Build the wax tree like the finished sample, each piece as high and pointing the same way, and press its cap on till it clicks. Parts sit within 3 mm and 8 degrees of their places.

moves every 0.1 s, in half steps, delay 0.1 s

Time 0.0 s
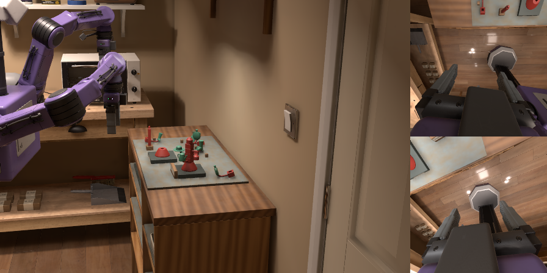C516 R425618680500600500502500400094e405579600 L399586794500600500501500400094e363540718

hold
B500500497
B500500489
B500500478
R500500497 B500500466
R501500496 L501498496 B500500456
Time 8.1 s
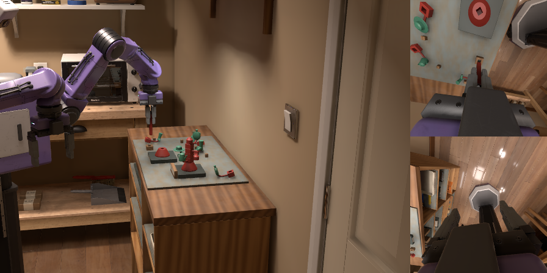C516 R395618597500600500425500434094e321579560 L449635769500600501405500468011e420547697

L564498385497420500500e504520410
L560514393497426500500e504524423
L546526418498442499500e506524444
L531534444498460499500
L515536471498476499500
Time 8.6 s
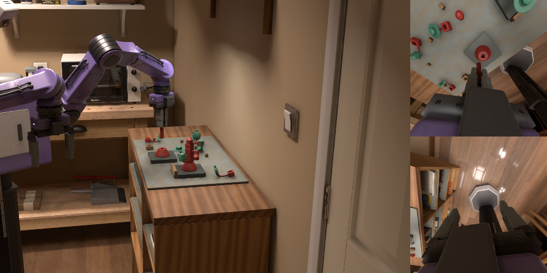C516 R395618597500600500425500434094e321579560 L462634745500600501436500423011e420551677

L506532487498486499500
L501520498
L500510500500498500500
hold
hold
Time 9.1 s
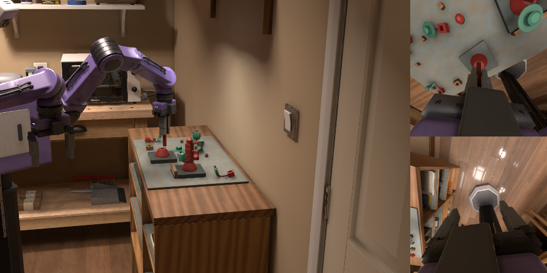C516 R395618597500600500425500434094e321579560 L464640741500600500446500416011e422553676

hold
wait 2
L497500500
L493502502
L489504504
L488504505500502500500
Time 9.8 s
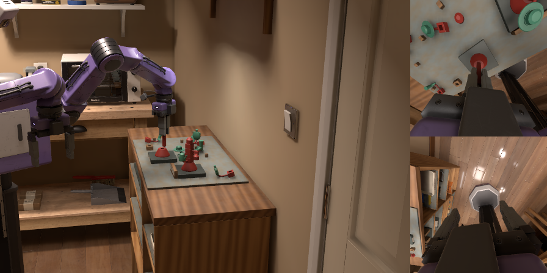C516 R395618597500600500425500434094e321579560 L464640742500600500446500416011e422553676

L489506504
L493508502
L496510502
L499512502
L499510502
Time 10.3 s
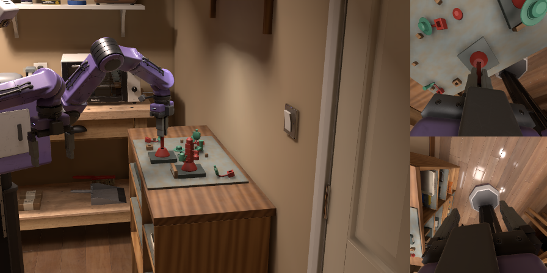C516 R395618597500600500425500434094e321579560 L462642742500600500445500416011e422553676

L497508500
L497504497
L500504497
L503502497
L503502500
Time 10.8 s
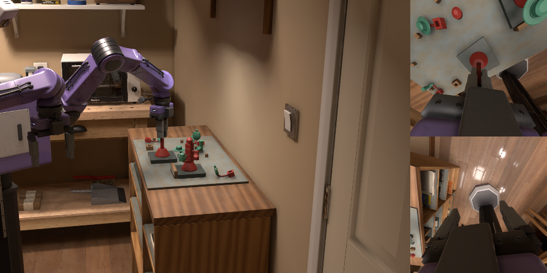C516 R395618597500600500425500434094e321579560 L462643742500600500445501416011e422553676

L503504500
L502508501
L500510500
L500512500e507508498
L500514500
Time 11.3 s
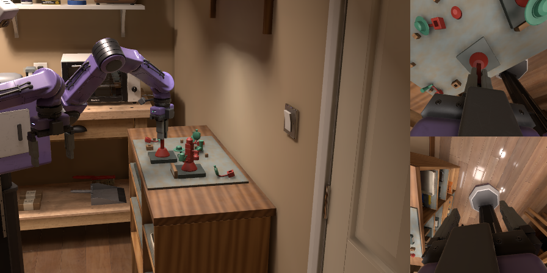C516 R395618597500600500425500434094e321579560 L462645742500600500445500416011e423554677

L500514500
L500514500
hold
hold
L500502500
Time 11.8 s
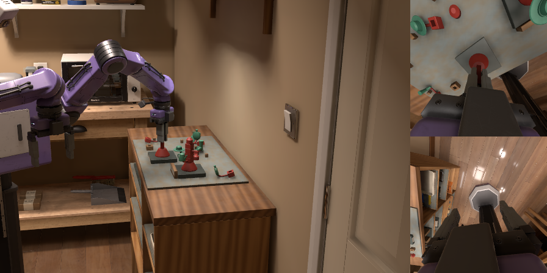C516 R395618597500600500425500434094e321579560 L462647742500600500445500416011e425555677

hold
hold
L500500500500500500521
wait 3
L498494499
L498478499
